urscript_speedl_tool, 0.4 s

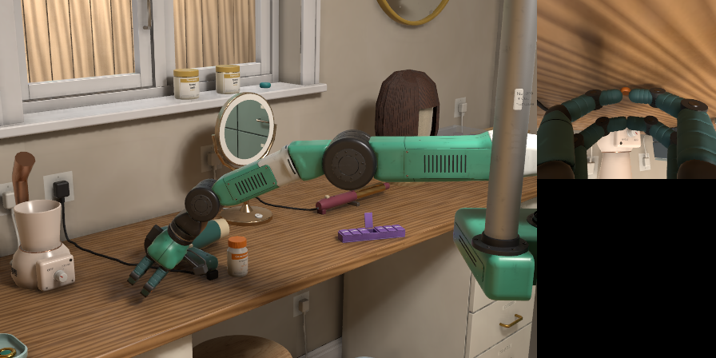R -271 619 1401, -59 80 14, -22 0 -97, 6, tips 18 -12 131, 18 11 131, -18 6 130, -18 -6 130. Camera 642, 0 26 96, 100 0 0

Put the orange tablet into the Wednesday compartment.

speedl(in_tool([-0.018, -0.001, -0.023, 0.00, 0.00, 0.00]), a=5)
rq_move(255)
set_thumb([0.000, -0.004, 0.000])
set_index([0.000, 0.000, 0.000])
set_middle([0.000, 0.000, 0.000])
set_ring([0.000, 0.000, 0.000])
